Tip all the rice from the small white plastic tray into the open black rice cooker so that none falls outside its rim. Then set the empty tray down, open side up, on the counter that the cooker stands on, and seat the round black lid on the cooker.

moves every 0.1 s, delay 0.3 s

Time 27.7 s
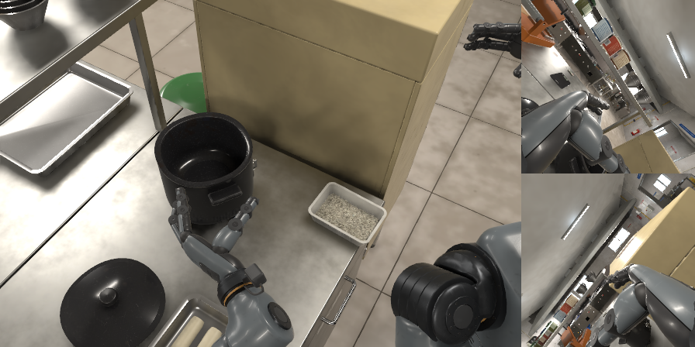C552 R612648435410495457457493590096t517487622i529606624m506607625r482607621e699723389 L481665363517496598598489483096t517513622i529394624m506393625r482393621e553718268

hold
R500498500 L500498500
R500492500e500492500 L500492500e500492500
R500485500e500485499 L500485500e501485500
R500479500e500479500 L500479500e500479500
R500475500e501476503 L500475499e497476498
R500475500e501477503 L500475500e497477498
R500478500e500479501 L500478500e499479500
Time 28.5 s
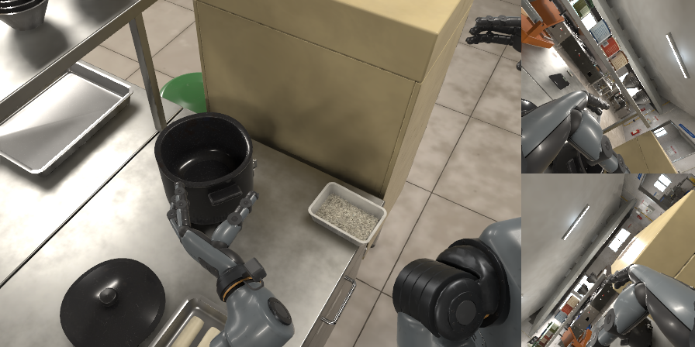C552 R612643435410495457457493590096t517487622i529606624m506607625r482607621e699719389 L481660363517496598598489483096t517513622i529394624m506393625r482393621e553714268

R500479500e500479500 L500479500e500479500
R500479500e500480499 L500480500e501480500
R501479499e500480500 L500479500e500480500
R501480500e500480500 L500479500e500480500
R500480500e500480499 L500480500e501480500
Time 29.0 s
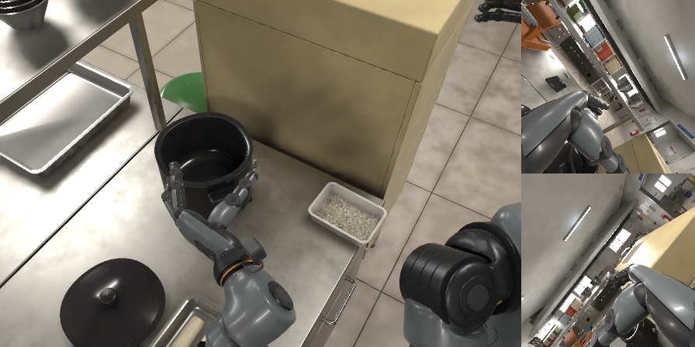C552 R612631435410495457457493590096t517487622i529606624m506607625r482607621e700707390 L481647363517496598598489483096t517513622i529394624m506393625r482393621e552702267

R499481500e500480499 L500481500e502481501
R500484500e499482497 L500484500e504483502
R500490500e499488496 L500491500e505488503
hold
R500500500
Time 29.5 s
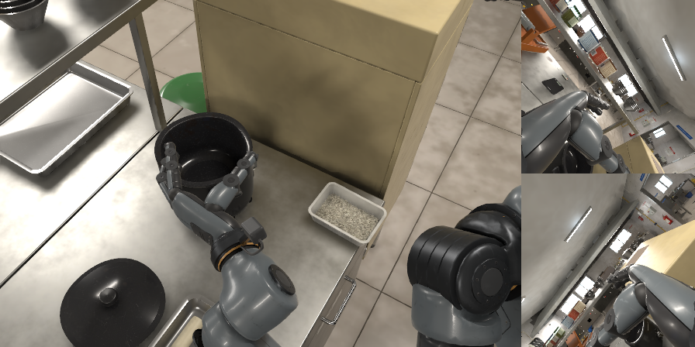C552 R612620435410495457457493590096t517487622i529606624m506607625r482607621e700695390 L481636363517496598598489483096t517513622i529394624m506393625r482393621e552691267

L500499500
hold
hold
hold
L500500502501501498500
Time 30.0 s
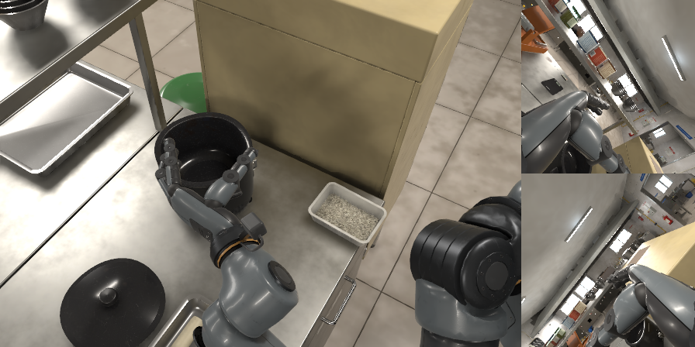C552 R612618435410495457457493590096t517487622i529606624m506607625r482607621e699693389 L481635363517496598598489483096t517513622i529394624m506393625r482393621e554688268

L500501505503502494500
L500502509506504490500
L500502513508506486500
L501503518509507481500
L501506522510509476500
L501508525511510472500
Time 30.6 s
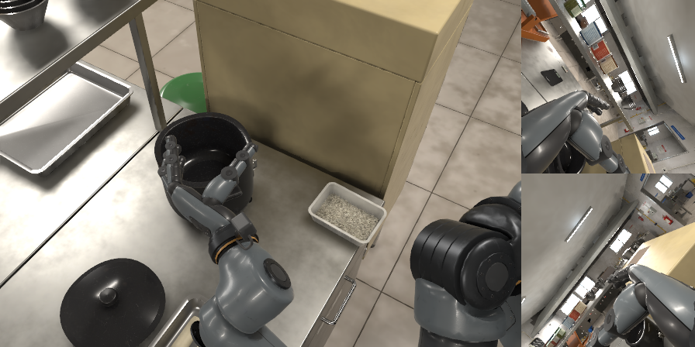C552 R612618435410495457457493590096t517487622i529606624m506607625r482607621e699693389 L481635366520488597595479477096t517513622i529394624m506393625r482393621e552688269

L502509528511511468500
L503512532510513464500
L505516537509514460500
L508519540507515457500
L511523543504516454500e478503515
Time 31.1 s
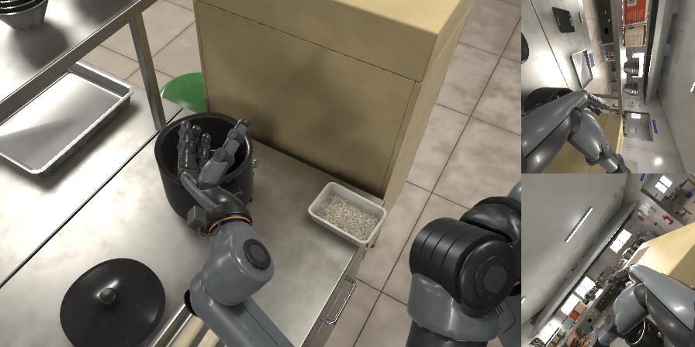C552 R612618435410495457457493590096t517487622i529606624m506607625r482607621e699692389 L482638379523457587567442454096t517513622i529394623m506393625r482393621e545690272

L514528545501516452500e477502516
L519533546497516450500e477500515
L524538546493516449500e476497516
L529542545488516448500e476496517
L533546542484516449500e475495517
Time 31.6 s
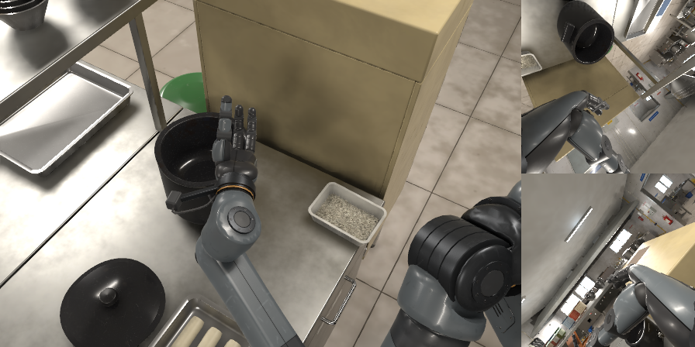C552 R612618435410495457457493590096t517487622i529606624m506607625r482607621e699693389 L488650402500439579488422439096t517513622i529394623m506393625r482393621e533692280

L536549537481514450500e476493517
L539553532477512451500e477492517
L541554525474511454500e478491516
L541555517472509457500e479491516
L539554509470507460500e480490515
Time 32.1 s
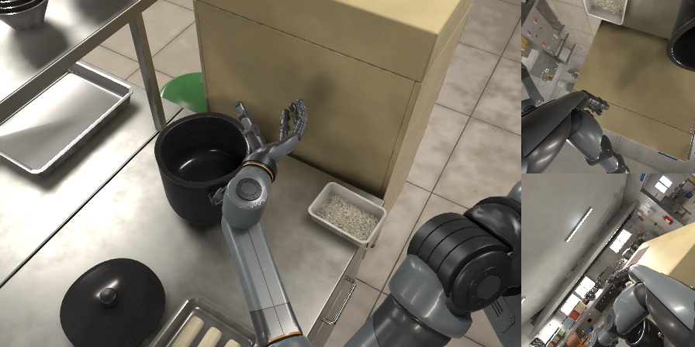C552 R612618435410495457457493590096t517487622i529606624m506607625r482607621e699693389 L505677425478476595412462470096t517513622i529394623m506393625r482393621e521691290

L537553503468505462500e482489515
L532551498468503466500
L527548493468500470500
L523545488469498473500
L518540486471497476500
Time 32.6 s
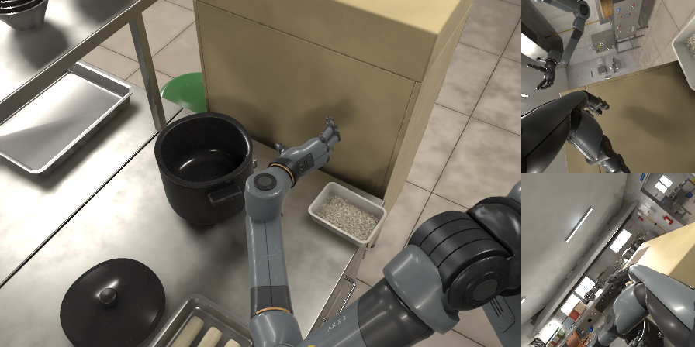C552 R612618435410495457457493590096t517487622i529606624m506607625r482607621e699692389 L527709431497541591405526485096t517513622i529394623m506393625r482393621e511686299

L514535485473497480500
L510531485475496483500
L506526486478495486500
L504521487482495489500
L503517489486496491500
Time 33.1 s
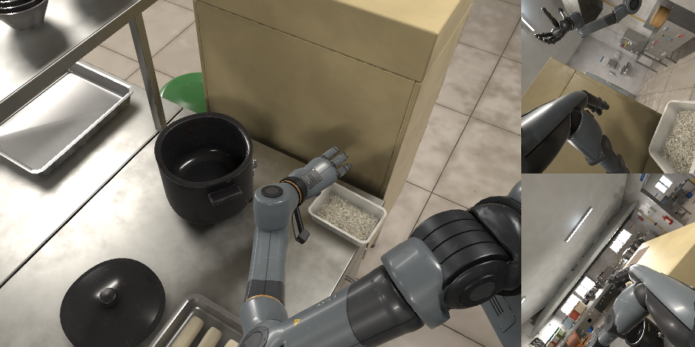C552 R612618435410495457457493590096t517487622i529606624m506607625r482607621e699692389 L538733423521579557424550458096t517513622i529394623m506393625r482393621e504680305

L502513491489497494500
L501508494492498496500
L500504497
L500501499
hold
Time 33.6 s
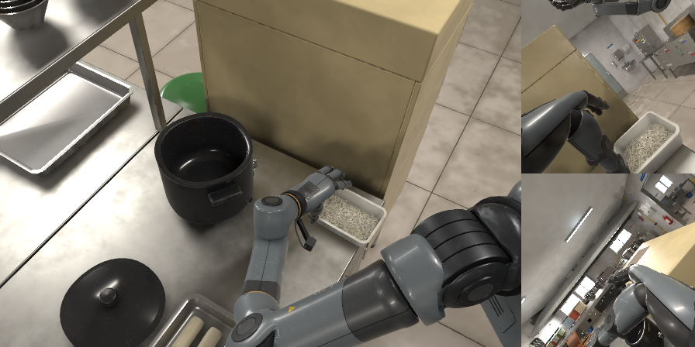C552 R612618435410495457457493590096t517487622i529606624m506607625r482607621e699692389 L540743416532588535437547438096t517513622i529394623m506393625r482393621e501677308

L500499500500500500500
L500500500
L500502500t500496501i500504501m500504500r500505500
L502507499t500491502i499509501m500510500r501510500
L503512497t500490501i499511501m500512500r501512500
L503516497t500488501i499512500m500512500r501512500
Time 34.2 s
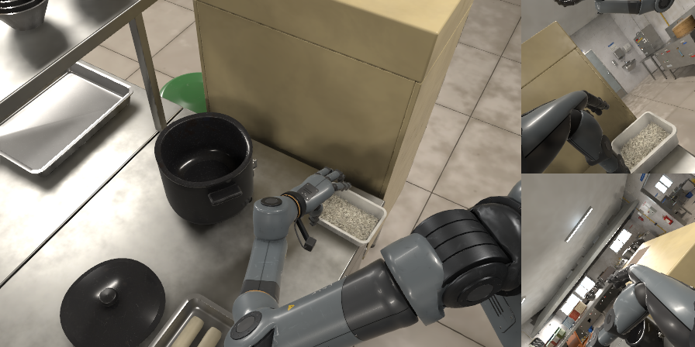C552 R612618435410495457457493590096t517487622i529606624m506607625r482607621e699692389 L540743416533588534438547437096t517513622i529394624m506393625r482393621e500676308

L504518496t500488500i499512500m500512500r501512500
L504521496t500489500i499512500m500512500r501512500
L504523496t500489500i499512500m500512500r501512500
L504522496t500489500i499511500m500512500r501511500
L504521496t500490500i500505500m500505500r500505500
